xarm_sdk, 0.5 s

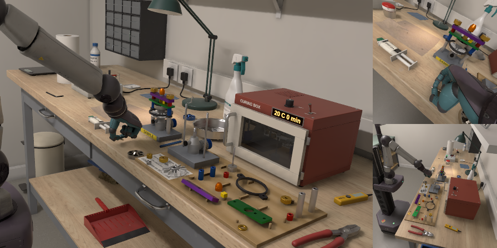R 475 133 10, -7 26 -96, 97 24 -1, 0, tips 18 38 106, 19 52 108, 6 45 63, -10 43 56, -22 42 51. Base. Camera -73 -907 456, 58 75 -31, 80 -59 7
arm.set_servo_cartesian([475.4, 133.3, 10.0, -179.6, -15.5, 103.5])
arm.set_gripper_position(0)
arm.move_thumb(17.8, 37.8, 106.2)
arm.move_index(19.0, 51.9, 108.0)
arm.move_middle(6.3, 44.6, 62.6)
arm.move_ring(-9.8, 43.3, 55.6)
arm.move_little(-22.0, 41.8, 50.9)
base.move(0.0, 0.0, 0.0)

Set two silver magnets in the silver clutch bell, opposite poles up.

arm.set_servo_cartesian([473.7, 93.6, 19.7, -179.8, 9.3, 103.9])
arm.move_thumb(18.1, 42.0, 104.0)
arm.move_index(19.9, 46.4, 104.5)
arm.move_middle(6.3, 44.4, 62.5)
arm.move_ring(-9.8, 43.6, 55.3)
arm.move_little(-21.3, 41.0, 51.7)
